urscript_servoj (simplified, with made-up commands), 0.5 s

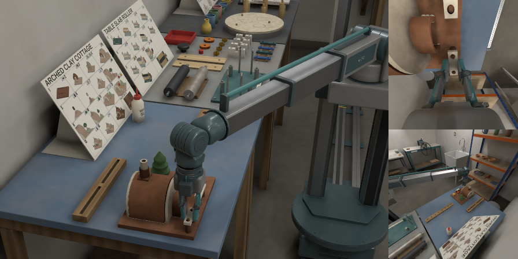R joints 26 93 274 274 0 -93 153, 958 -439 58, 0 0 -100, -3 100 0, 18. Torso joints 592. Base. Camera 1973 -141 942, -83 -23 -51, -27 96 0
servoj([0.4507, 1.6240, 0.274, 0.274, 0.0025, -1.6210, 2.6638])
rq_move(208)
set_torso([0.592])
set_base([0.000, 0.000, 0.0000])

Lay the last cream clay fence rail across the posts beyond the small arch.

servoj([0.4507, 1.6221, 0.274, 0.274, 0.0027, -1.6178, 2.6638])
rq_move(178)
